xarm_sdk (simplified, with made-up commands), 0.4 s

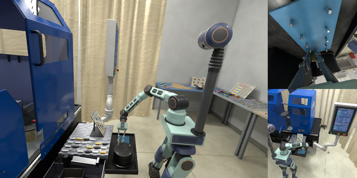R 426 -144 718, 2 71 -70, -100 2 -1, 17. Base. Camera 375 886 1514, -2 -96 -26, -100 0 9
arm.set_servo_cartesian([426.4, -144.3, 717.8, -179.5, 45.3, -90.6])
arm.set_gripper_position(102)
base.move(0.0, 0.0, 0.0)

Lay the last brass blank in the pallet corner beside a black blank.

arm.set_servo_cartesian([426.7, -144.4, 732.0, -179.4, 45.2, -90.6])
arm.set_gripper_position(0)
base.move(-0.1, -0.2, 0.0)
